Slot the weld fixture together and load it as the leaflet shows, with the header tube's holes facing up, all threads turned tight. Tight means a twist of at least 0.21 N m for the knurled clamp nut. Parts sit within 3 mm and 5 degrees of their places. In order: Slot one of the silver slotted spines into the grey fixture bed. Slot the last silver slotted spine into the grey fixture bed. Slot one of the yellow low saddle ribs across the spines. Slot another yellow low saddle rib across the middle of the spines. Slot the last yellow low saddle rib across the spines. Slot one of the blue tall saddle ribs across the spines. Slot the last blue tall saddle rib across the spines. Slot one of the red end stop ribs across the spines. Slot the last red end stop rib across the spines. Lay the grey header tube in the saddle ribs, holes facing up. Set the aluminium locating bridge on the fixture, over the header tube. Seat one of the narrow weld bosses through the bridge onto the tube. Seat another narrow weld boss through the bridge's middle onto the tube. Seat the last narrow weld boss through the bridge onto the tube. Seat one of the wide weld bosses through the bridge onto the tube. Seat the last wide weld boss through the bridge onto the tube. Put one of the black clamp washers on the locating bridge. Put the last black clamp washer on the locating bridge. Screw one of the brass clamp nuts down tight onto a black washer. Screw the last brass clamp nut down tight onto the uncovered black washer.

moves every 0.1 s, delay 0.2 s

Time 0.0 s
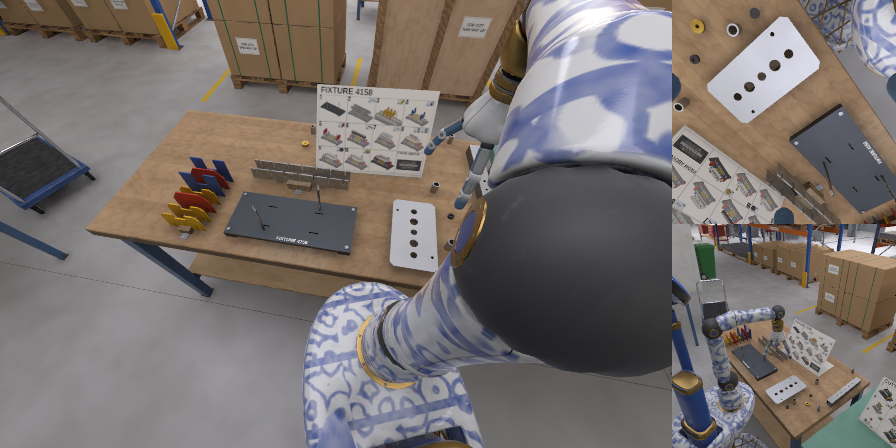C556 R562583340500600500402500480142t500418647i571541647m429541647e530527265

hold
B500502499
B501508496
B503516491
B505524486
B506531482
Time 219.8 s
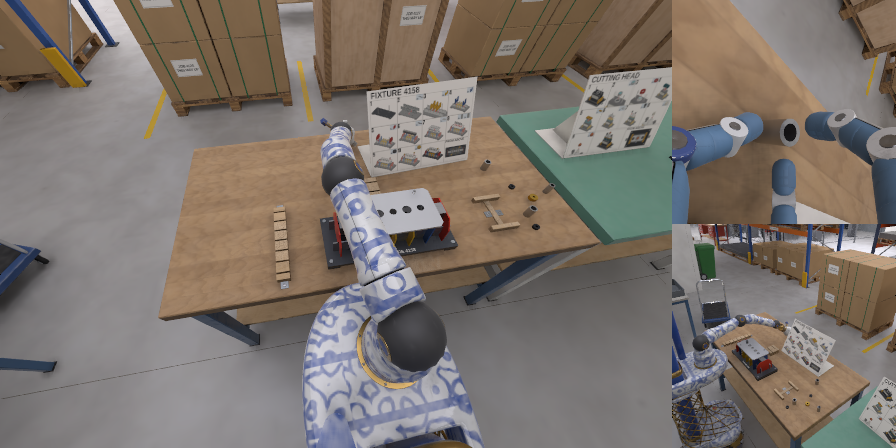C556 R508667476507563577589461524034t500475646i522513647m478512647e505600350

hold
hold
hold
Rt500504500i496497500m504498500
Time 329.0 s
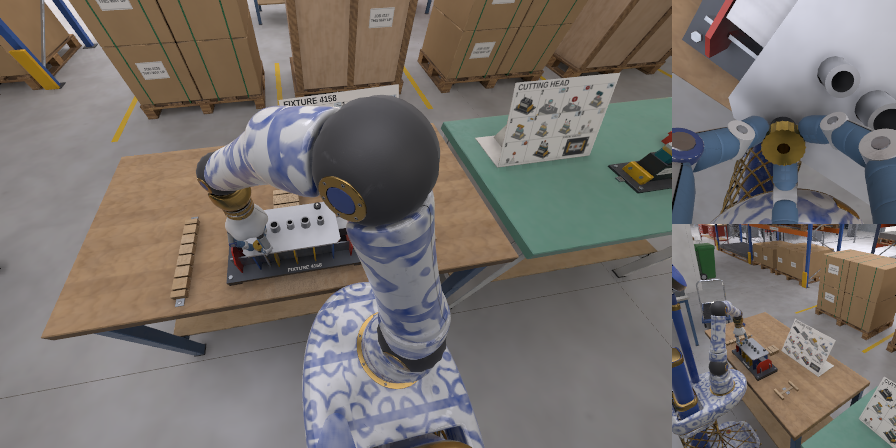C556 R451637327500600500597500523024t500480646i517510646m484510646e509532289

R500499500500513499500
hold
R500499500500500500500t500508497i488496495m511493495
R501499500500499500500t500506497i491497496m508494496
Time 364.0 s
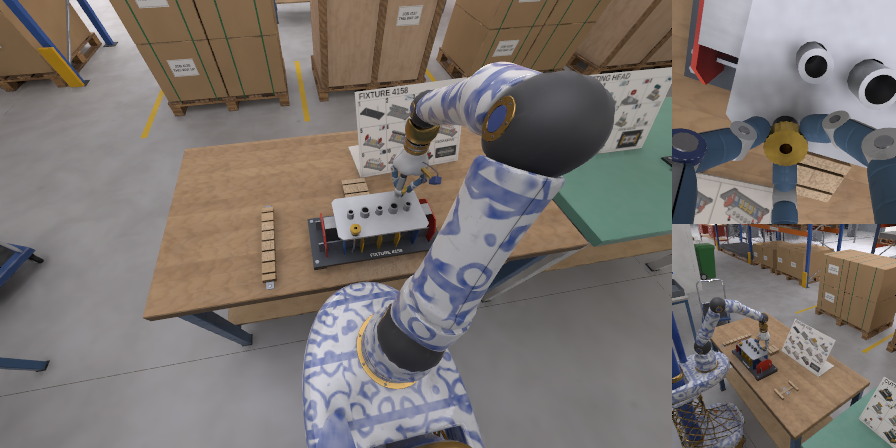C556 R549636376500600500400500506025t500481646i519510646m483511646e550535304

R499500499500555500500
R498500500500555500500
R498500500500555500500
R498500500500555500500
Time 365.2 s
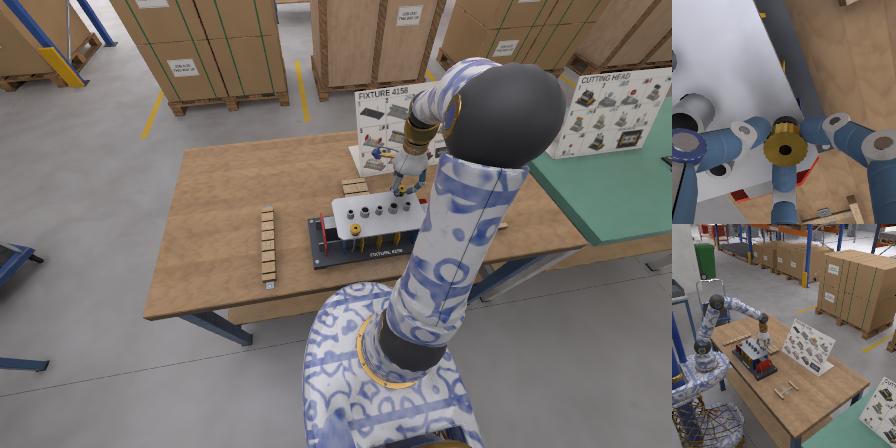C556 R549636376500600499574500567025t500481646i518511646m482511646e540534306

R499500502501555500500
R500500502501555500500
R500500502501555499500
R500500502500554499500i488492495m515492493
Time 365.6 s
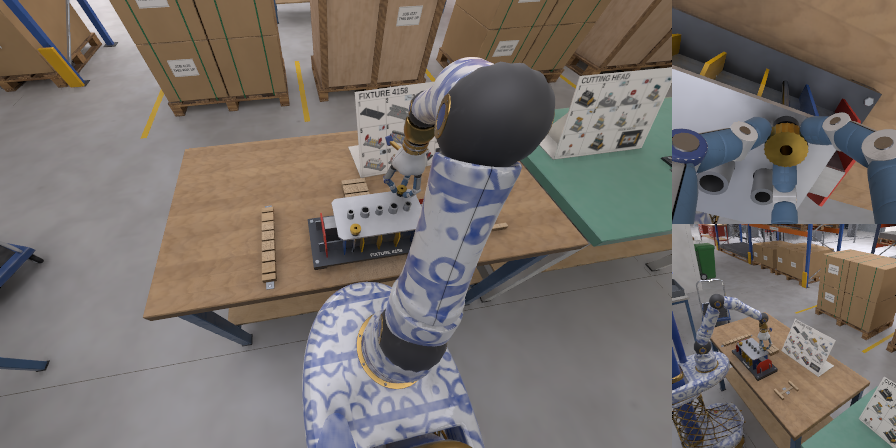C556 R549636376500600499600500494025t500481646i518511646m482511646e538534306

R501500502500555500500
R501500501501555500500
R501500501501551499500
R501500501500533499500
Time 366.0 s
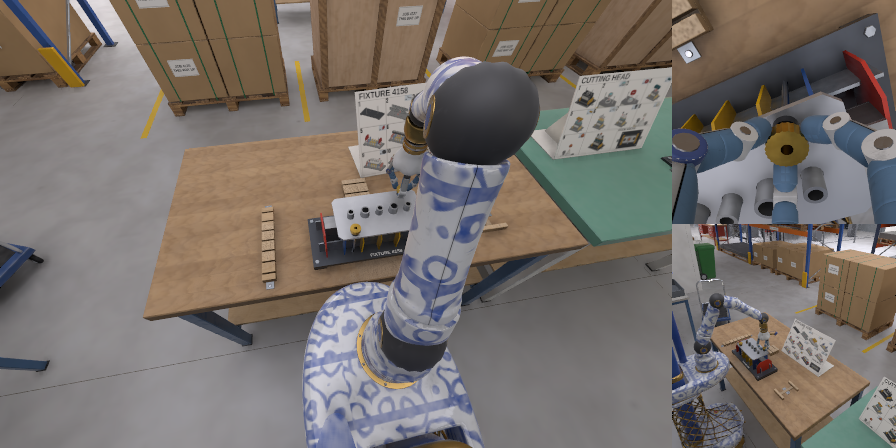C556 R549636376500600499566500425025t500482646i518511646m482512646e535534307

hold
R501500501500502500500
hold
R501500501500499500500t500507497i490495495m510494495
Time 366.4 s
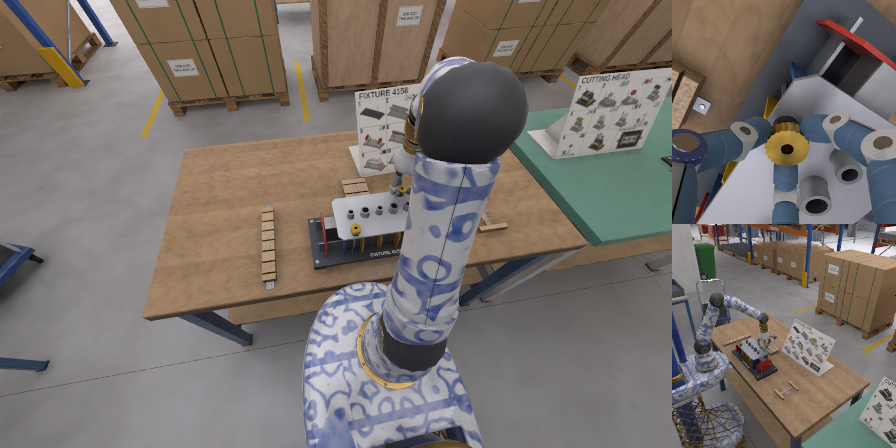C556 R549636376500600500522500403025t500482646i519511646m483512646e533535307

R501500500500496500500t500502499i496498499m504498499
R500500500500490500500t500499500i501500500m499500500
R500500500500481500500t500499500i501500500m499500500
R500500500500471500500t500498500i502500500m499501500
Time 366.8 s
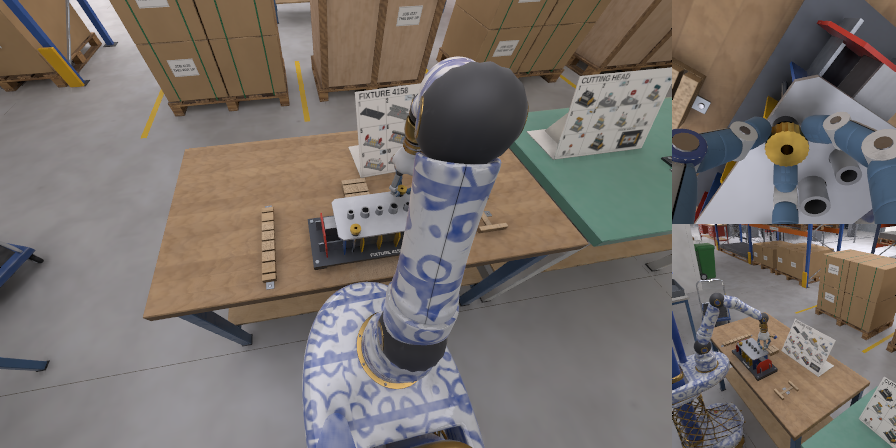C556 R549636376500600500526500403026t500481646i519512647m482512647e533535307

R500500500500459500500t500498500i502501500m499502500
R501500499500449500500t500497500i503501500m498502500
R500500499500444501500i502501500
R500500500500442501500t500497500i501500500
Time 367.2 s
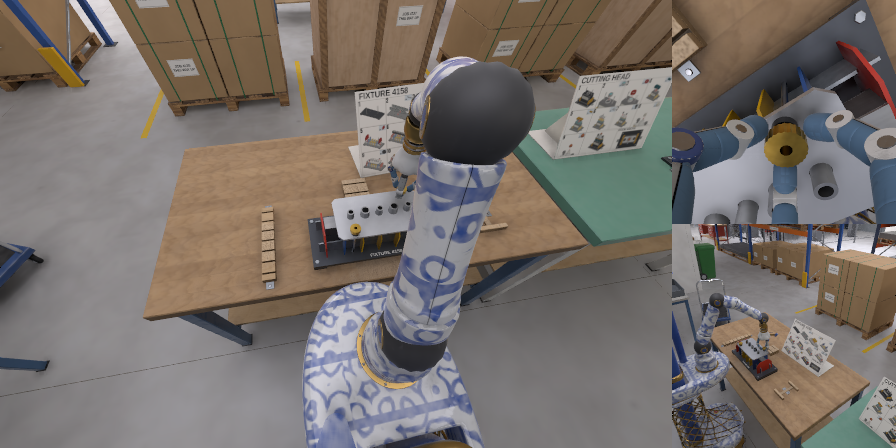C556 R549636376501600500568499426031t500479646i521512647m480513647e535534307

R500500500500442501500m499500500
R500500500500443500500t500498500
R500500500499443500500m500499500
R500499500499443500500m500499500
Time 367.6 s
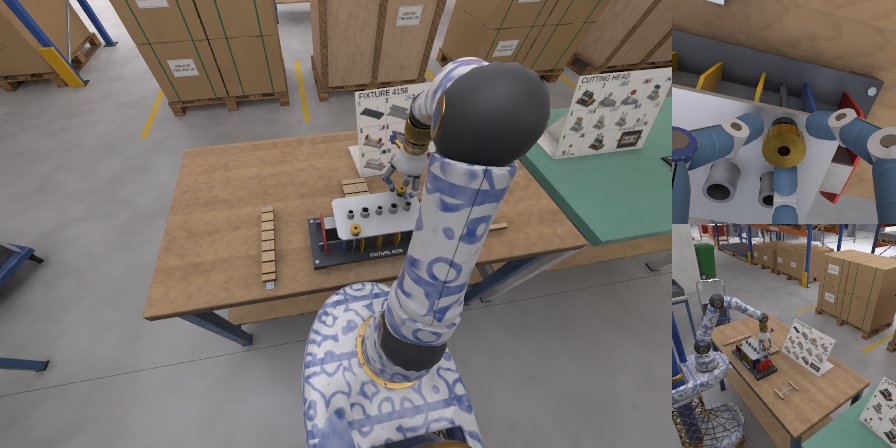C556 R549637376500600500600500500035t500475646i522513647m478514647e537534306

R500500500500443501500
R500500500500443501500e511500498
R500500500500443501500
R501500500499443500500
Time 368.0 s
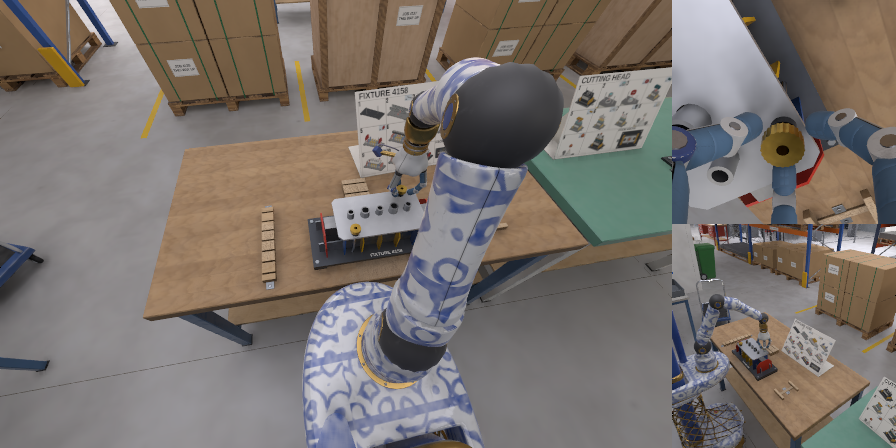C556 R549637376500600500568500573035t500475646i522513647m478513647e540534306

R500500500500443500500
R499500500500442501500
R500500500500442501500
R500500500499443500500
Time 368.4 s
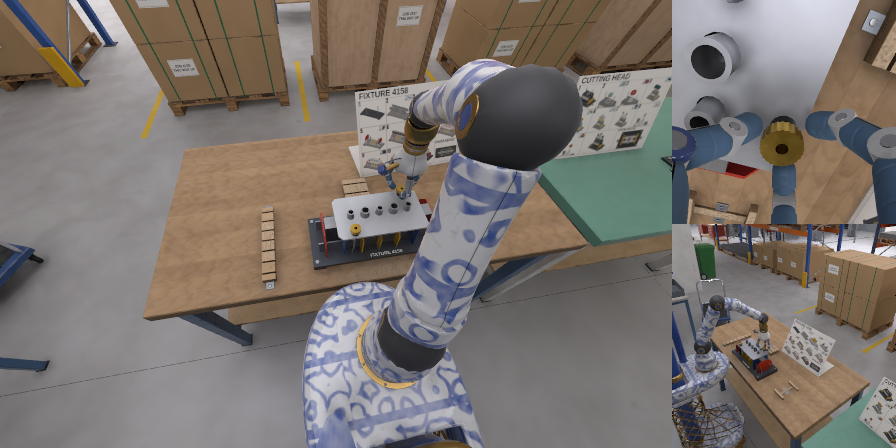C556 R549637376500600500492500600035t500475646i522513647m478513647e544534305

R500499500500443500500
R500499500500443500500
R500500500500443500500
R500500500500443500500
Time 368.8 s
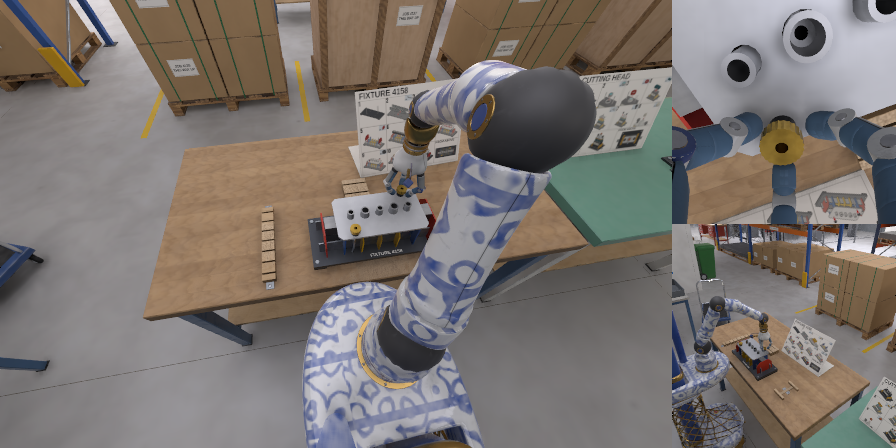C556 R549637376500600500421500561035t500475646i522513647m478513647e547535305

R500500500499443501500
R500500500499442500500e514503499
R500500500500442500500
R500500500500443501500
